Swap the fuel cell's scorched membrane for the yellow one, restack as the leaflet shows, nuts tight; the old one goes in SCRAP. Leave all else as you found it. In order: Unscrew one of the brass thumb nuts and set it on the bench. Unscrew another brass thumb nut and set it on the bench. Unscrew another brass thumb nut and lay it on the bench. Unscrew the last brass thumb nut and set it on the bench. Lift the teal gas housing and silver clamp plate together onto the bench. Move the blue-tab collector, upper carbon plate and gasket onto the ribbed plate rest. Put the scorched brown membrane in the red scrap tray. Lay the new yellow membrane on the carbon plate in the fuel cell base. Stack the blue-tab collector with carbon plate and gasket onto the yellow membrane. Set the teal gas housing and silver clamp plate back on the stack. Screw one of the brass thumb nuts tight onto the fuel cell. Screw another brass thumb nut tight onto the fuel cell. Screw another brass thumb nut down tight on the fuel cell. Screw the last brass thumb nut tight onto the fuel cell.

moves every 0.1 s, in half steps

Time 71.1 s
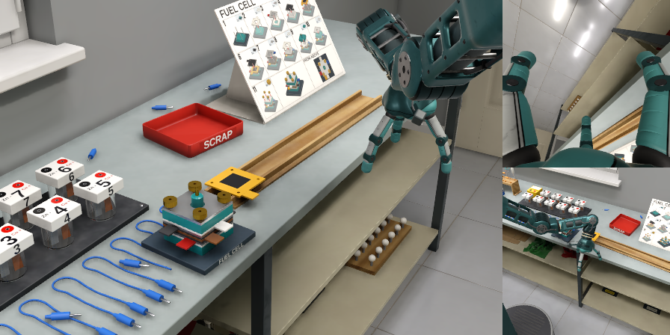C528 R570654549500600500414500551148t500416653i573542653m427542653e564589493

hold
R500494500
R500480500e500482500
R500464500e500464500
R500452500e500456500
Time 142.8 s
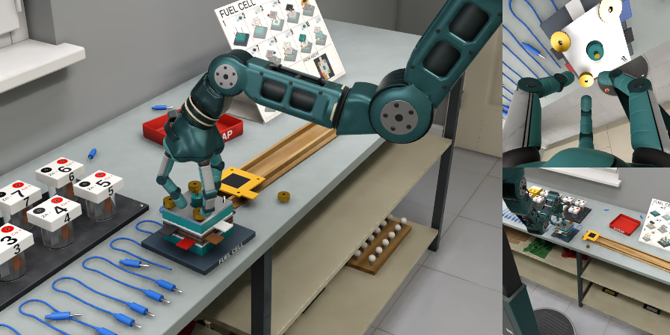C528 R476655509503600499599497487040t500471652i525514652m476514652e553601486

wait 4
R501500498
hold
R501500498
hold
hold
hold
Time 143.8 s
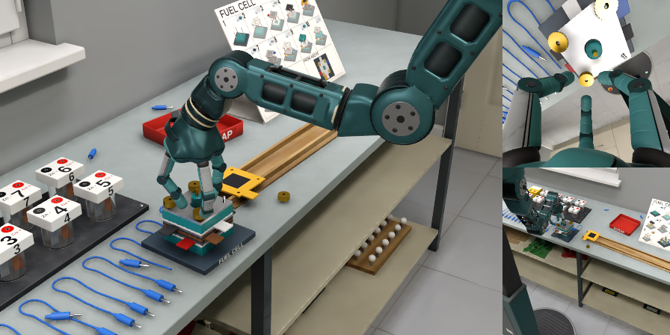C528 R476655509503600499599496485040t500471652i525514652m476514652e554601486

R500516500t500505500i495497500m504497500
R499528502t500511500i491495500m509495500
R499522502t500511500i490494500m510494500
R499506502500494500500t500502500i496498499m504498499
R500500500500472500500t500507497i489494495m510494495
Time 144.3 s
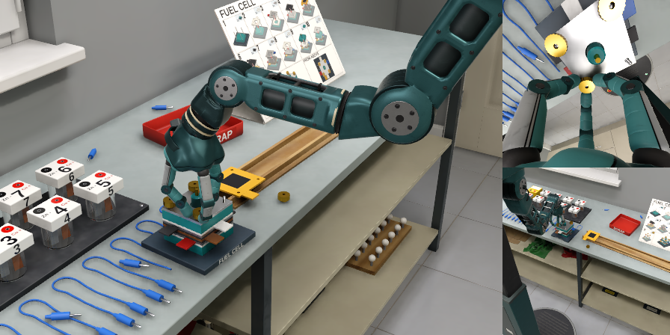C528 R476659509504600499599496490023t500480652i517510653m483510652e554601486

R500500500500446500500t500513493i482489489m517490489
R500500500500418500500t500517491i478487486m521488487
R500498500500398500500t500513494i482489489m517490490
R499498502500390500500t500510495i484491491m514492492
R499498502500390500500t500512494i482490490m516491491
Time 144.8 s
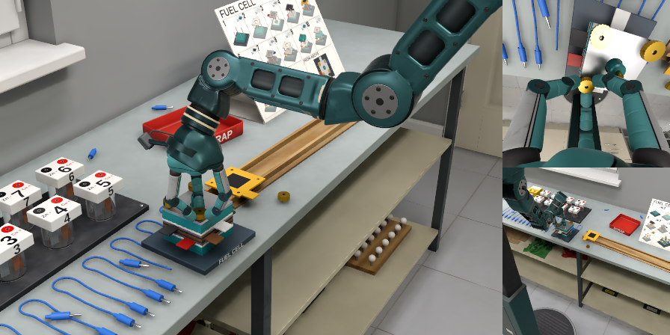C528 R476659509503600503572495569019t500482651i516509652m485508651e548597492

R499498502499390502500t500514493i480489488m518490489
R499498502499388502500t500515492i479488487m519489488
R499498502501388503500
R499498502503390502500
R500498500503390502500
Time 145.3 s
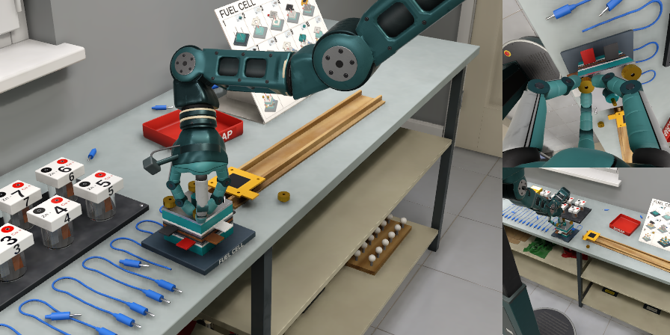C528 R476659509497600504486495599018t500482651i515509651m485508651e534586498

R498498499503390502500
R498498499504388500500
R498498499506388501500
R500498500506388501500
R498498499507388500500
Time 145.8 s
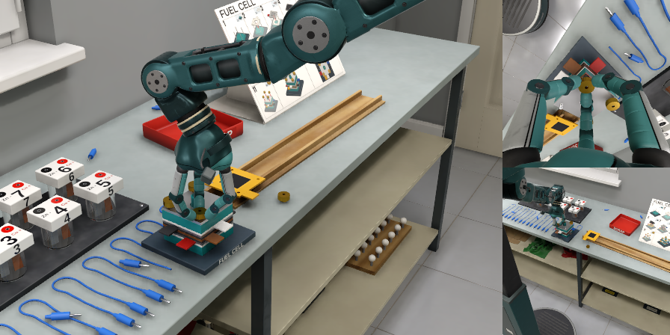C528 R476659509492600501404492528018t500483651i515509652m485509651e522574496

R497498501507388497500
R497498501507388497500
R498498499506388499500
R498498499504388498500
R498500499504388498500
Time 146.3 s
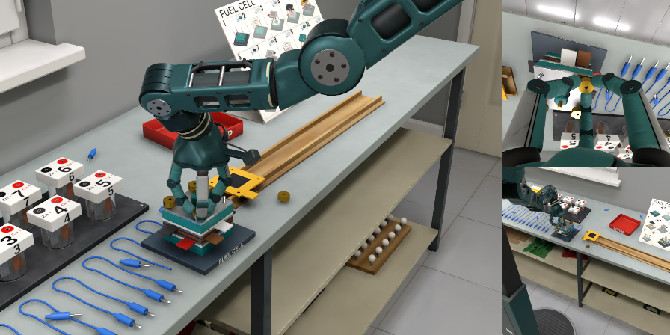C528 R476659509496600496428494431018t500482651i515509651m485509651e527583487

R498500499504388498500
R498498499503388499500
R500498500502388501500
R500500500502386501500
R500500500502388504500
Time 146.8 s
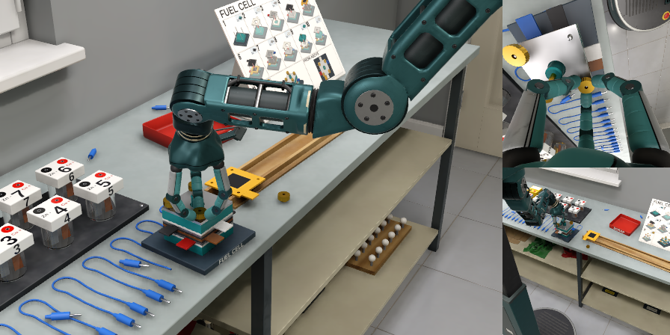C528 R476659509502600495514495401018t500482651i515509651m485508651e542595483

R500498500502388504500
R500498500501392503500
R500500500501408503500
R500498500501428506500
R500498500501460503500
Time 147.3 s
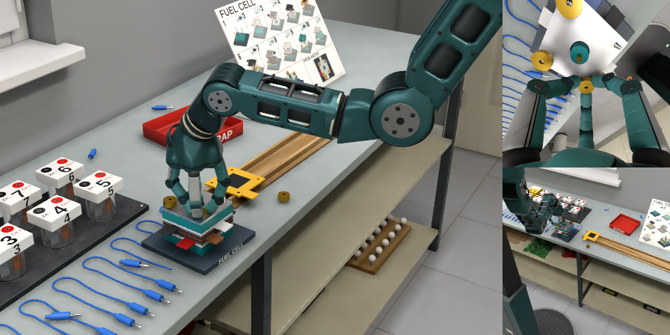C528 R476659509504600498588496453018t500482651i515509651m485508651e553601484

R499498502501486503500t500509496i486492492m513492493
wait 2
R499500502500500500500t500507497i489494494m510494495
Rt500503499i496498498m504498498
Rt500499500i501500500m499500500
R500498500t500499500
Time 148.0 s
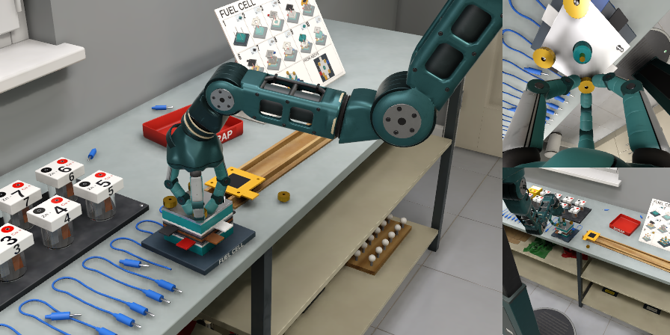C528 R476659509503600498589496455021t500481651i517510652m484509651e553601484

R500490500500506500500t500498500i501501500m499501500
R500480500500516500500t500498500i502501500m499501500
R500480500500536500500t500494500i506503500m495503500
R501486498500558500500t500493500i507504500m493504500
R500492500500582500500t500494501m494504501
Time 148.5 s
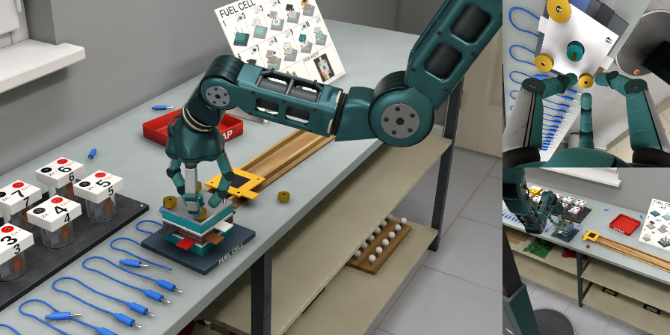C528 R476655509502600497574497433033t500475652i522512652m479512652e552601483

R500498500499600497500
R498500499499608497500t500498501
R498500499500610500500m499501500
R499500502502610501500
R500500500502610501500
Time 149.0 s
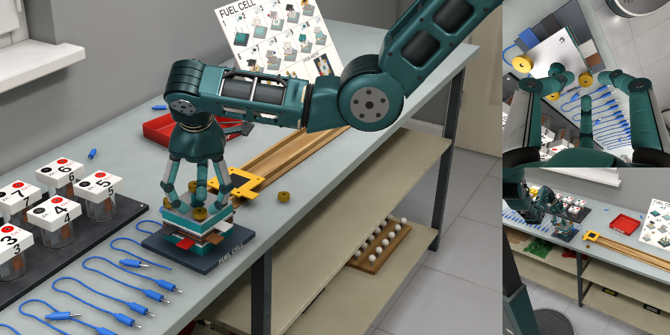C528 R476655509499600496484496401040t500471653i525514652m476514652e539593483

R498498499500610500500
R500498500500608500500
R500500500499610502500
R500500500499610502500
R499498502499608502500
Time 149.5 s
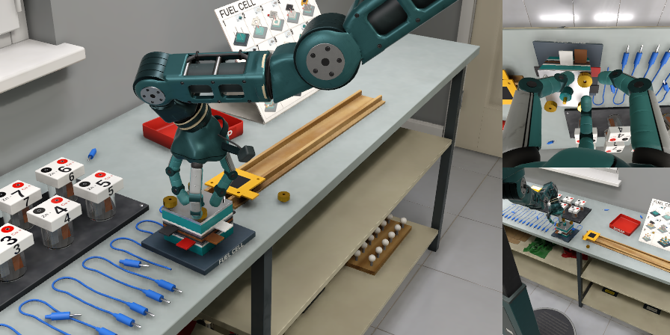C528 R476655509495600499407495464041t500471653i525514652m475514652e524579489

R501498503499608502500
R502500501497610501500
R502500501497610501500
R499500502497610501500
R500500500497610501500
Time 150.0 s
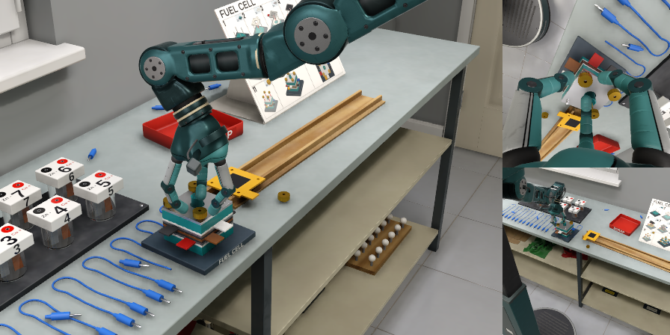C528 R476655509495600503422494562041t500471653i525514652m475514652e524576497

R500500500498610499500
R500500500498608499500
R500500500498610499500
R503500499498610499500
R502502501500610500500
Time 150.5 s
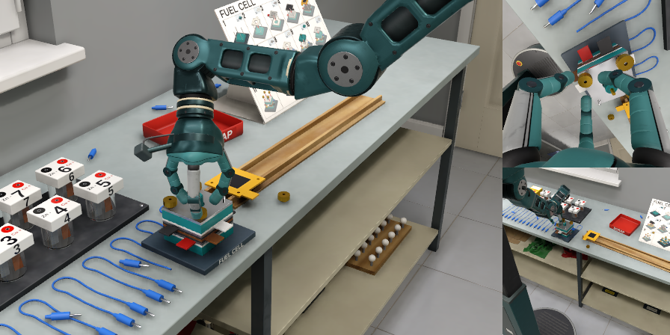C528 R476655509501600504515496599041t500471653i525514652m475514652e538589497

R500502500499610502500
R501500498499608502500
R503500499500608500500
R501500498500610500500
R500500500500606500500
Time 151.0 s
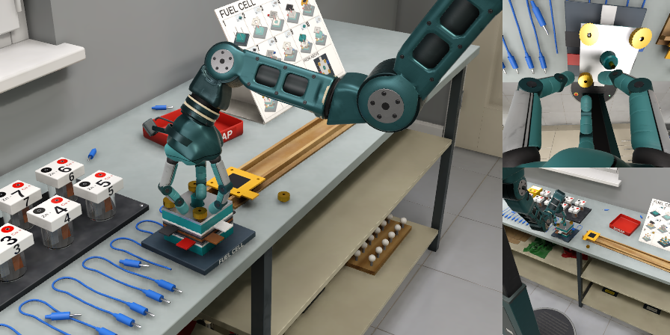C528 R476655509504600501593496537041t500471653i525514652m475514652e551599489

R500500500500590500500
R498500499502570501500
R499500497502540501500
hold
hold
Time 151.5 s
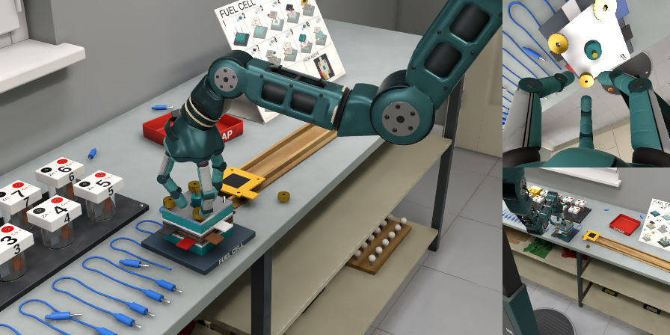C528 R476655509503600500599497485041t500471653i525514652m475514652e554601485

R500500500
R500504500t500503500i498499500m502499500
R500516500t500509500i494496500m507496500
R500528500t500512500i491495500m510494500
R500522500t500503500i495497500m505497500
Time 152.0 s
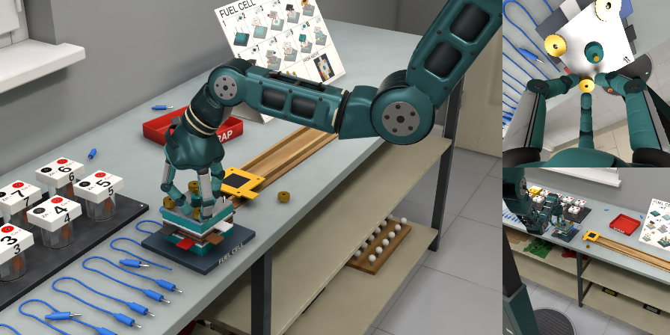C528 R476659509504600500599496485025t500481653i519511652m482510653e554601485

R500506500500494500500t500506497i493496497m507496497
R500500500500472500500t500511494i487492493m513492492
R500500500500444500500t500518491i479488487m521488487
R502498501498418499500
R502498501498400499500
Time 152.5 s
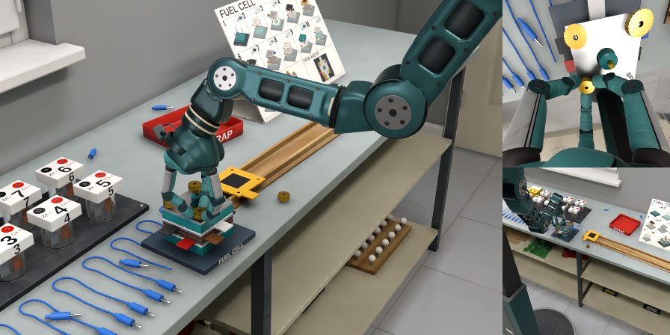C528 R476659509504600501594495533019t500483651i516509651m485509651e552600488

R502498501500390500500
R502498501499388502500
R499498502499388502500
R499498502500388500500
R499498502502388501500
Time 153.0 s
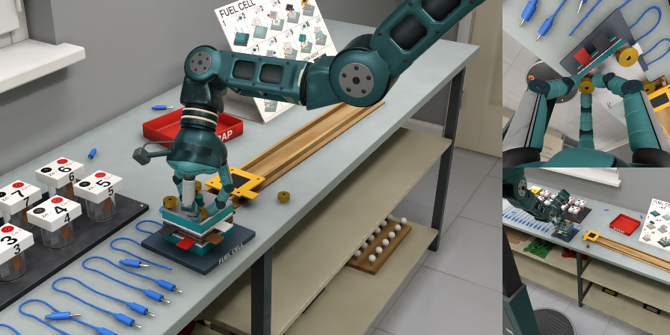C528 R476660509500600504528496596019t500483651i516509651m485509651e540591496

R499498502502390501500
R499498502503390502500
R499498502503388502500
R499498502504388500500
R499498502507390500500
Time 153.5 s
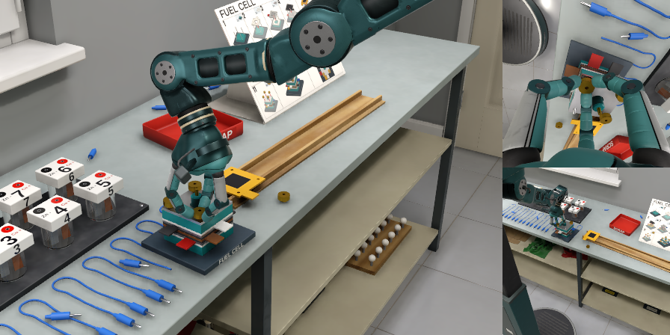C528 R476659509493600503424493564019t500483651i516509651m485509651e525577498

R497498501507390500500
R497498501507388500500
R497498501506388499500
R497498501507388497500
R497500501505388496500
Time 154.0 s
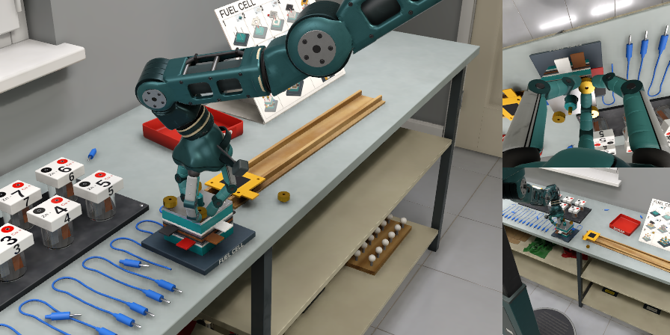C528 R476659510494600498406493466019t500483651i516509651m485509651e523577490

R498498499504390498500
R498498499504388498500
R498500499504388498500
R498500499503388499500
R498498499502388501500
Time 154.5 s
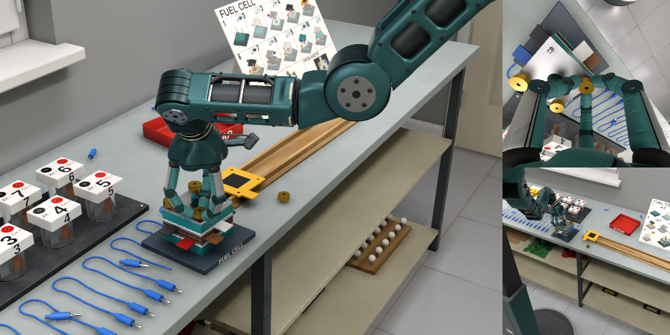C528 R476659510499600495472495404019t500483651i515509651m485509651e536591483

R498498499502386501500
R501500498501388503500
R501500498501388503500
R501500498501392503500
R501498498501406503500
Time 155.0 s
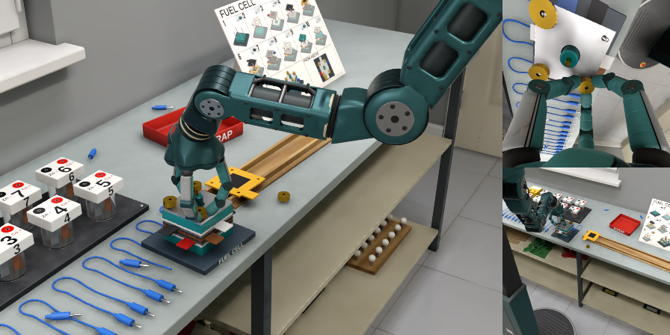C528 R476659509504600497575495434019t500483651i515509651m485509651e550600483

R500498500501428503500
R500500500501460503500
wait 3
Rt500508496i490494495m510494495
Rt500499500i499500500m501500500
Ri501500500m499500500
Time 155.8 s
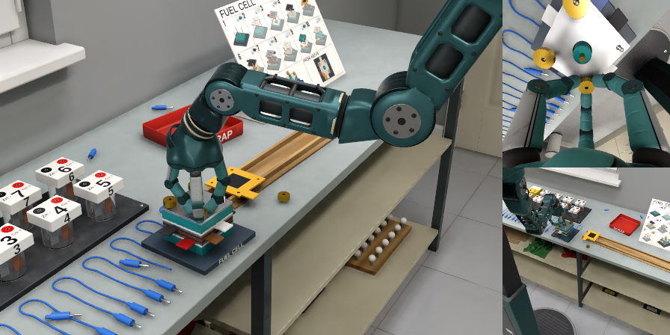C528 R476659509503600498589496455020t500482651i516509651m484509651e553601484

R500498500t500499500i501501500m499501500
R500488500500506500500t500499500i501501500m499501500
R500480500500514500500t500498500i502501500m498501500
R500480500500534500500t500492500i506504500m494504500
R500484500500558500500i506503501m493504501
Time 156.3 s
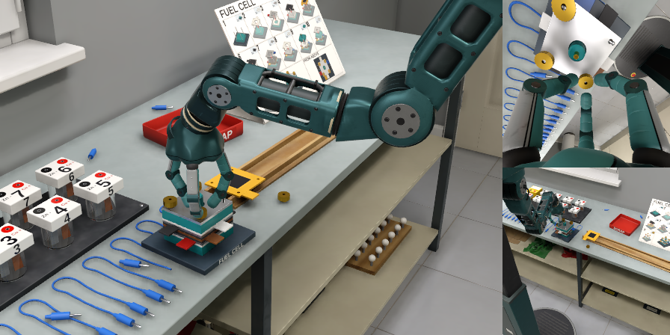C528 R476656509503600497579496438031t500476652i521512651m480512652e553601483

R500492500500582500500t500494501i505503501
R500498500500600500500
R498500499500608500500
R498500499500610500500i501501500
R500500500500610500500
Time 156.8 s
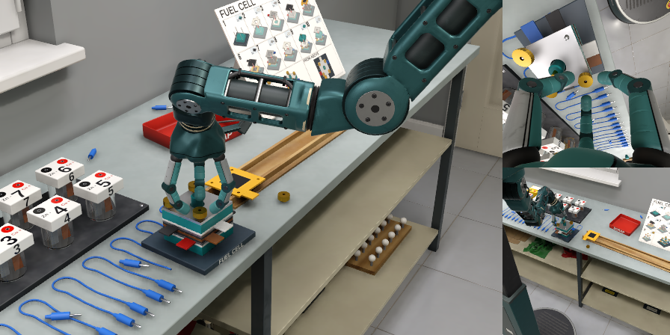C528 R476655509500600496505496400040t500472653i524514652m476514652e542596482

R500500500500610500500
R498500499500610500500
R497498501500610500500
R499498502499608502500
R502500501499610502500
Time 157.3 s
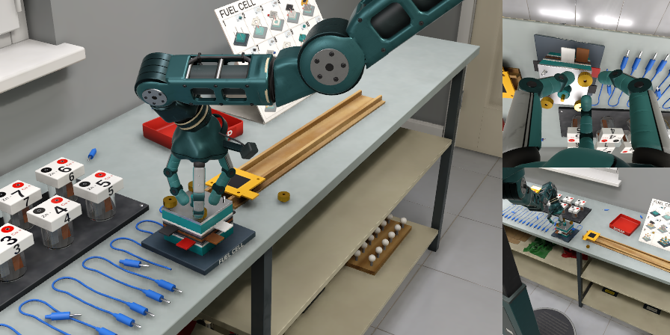C528 R476655509495600499411495455040t500472653i525514652m476514652e527582487

R502500501497610501500
R501498503497608501500
R500498500499608502500
R500500500498610499500
R502500501497610501500
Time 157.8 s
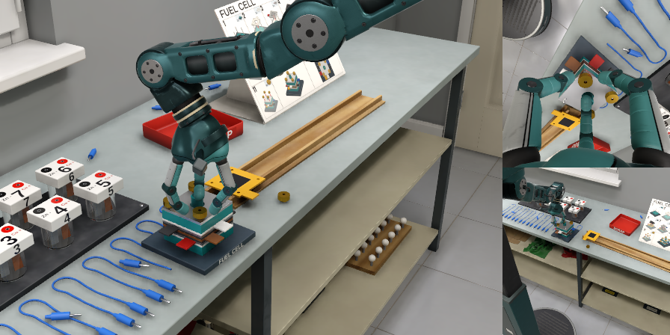C528 R476655509495600503416495554040t500472653i525514652m476514652e522574496

R499500502497610501500
R502502501497608501500
R500500500498610499500
R501500498498610499500
R500500500498608499500
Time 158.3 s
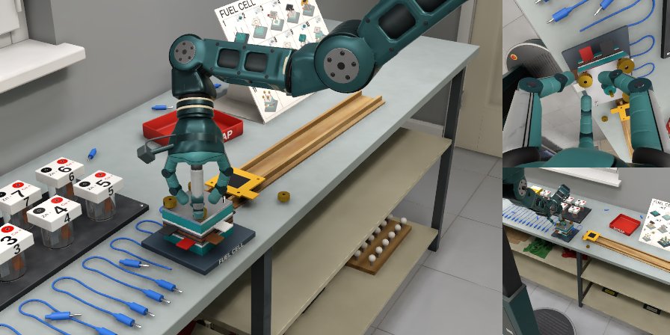C528 R476655509500600504505496600040t500472653i525514652m476514652e535586498

R502500501500608500500
R501500498500608500500
R503502499500610500500
R502500501500610500500
R501500498500610500500
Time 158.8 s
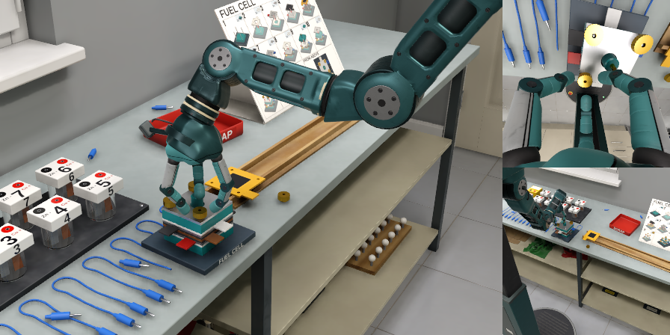C528 R476655510504600502583496556040t500472653i525514652m476514652e549598491

R499500497502606501500
R498500499502590501500
R498500499499570502500
R500502500499540502500
R500502500
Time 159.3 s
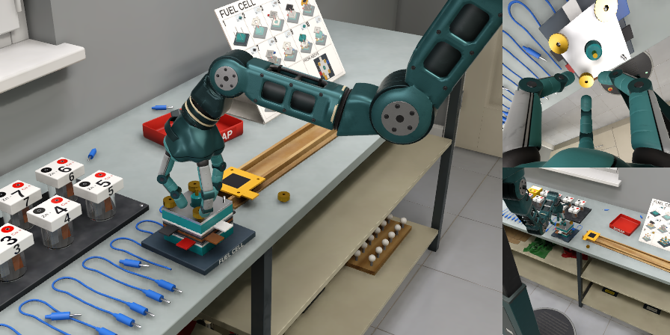C528 R476655510503600499599497485040t500472653i525514652m476514652e554601486

hold
hold
R501516498t500503500i498499500m502499500
R501528498t500509500i493496500m507496500
R501522498t500512500i490494500m510494500
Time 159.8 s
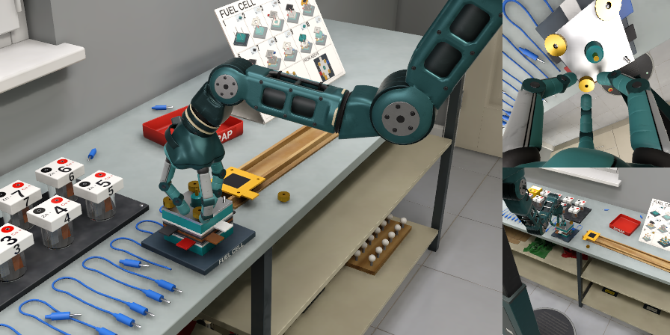C528 R476658509504600499599496485035t500475653i523513652m478513653e554601486

R500508500500494500500t500505500i491495500m506497500
R500500500500472500500t500505500i496498500m505497500
R502500501501444498500t500504498i496498498m504497498
R500500500500418500500t500512495i488493493m513492493
R500500500500400500500t500518491i480488488m520488487
